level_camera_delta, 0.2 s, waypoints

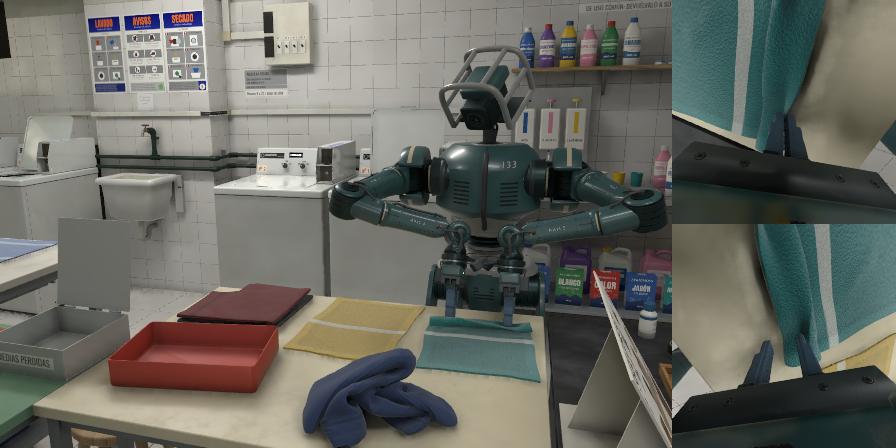R 281 556 1416, -13 93 -35, -30 -37 -88, 32. L 414 556 1364, -9 96 -28, 29 29 91, 4. Base. Camera 1397, 0 22 98, 100 2 0

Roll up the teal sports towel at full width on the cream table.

R500502500502500500500 L500500500500500501499 B500500500
